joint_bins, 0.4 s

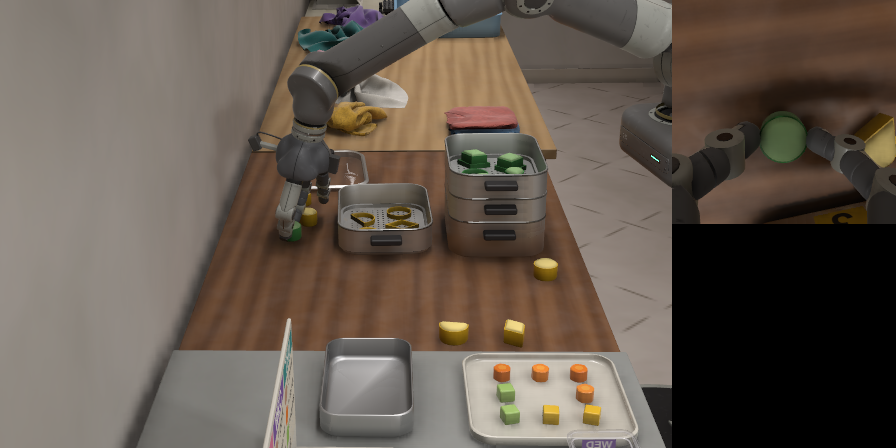R joints -16 59 -37 75 21 52 75, 778 -95 38, 19 -13 -97, -40 -91 5, 35, tips 0 -31 176, 30 118 163, 0 28 178, -30 117 163. Torso joints 716. Base. Camera 972 1703 788, -14 -91 -39, -99 16 -2

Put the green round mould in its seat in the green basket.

109 100 114 161 120 130 138 34 128 128 128 128 124 130 128 128 128 128 124 131 128 128 128 128
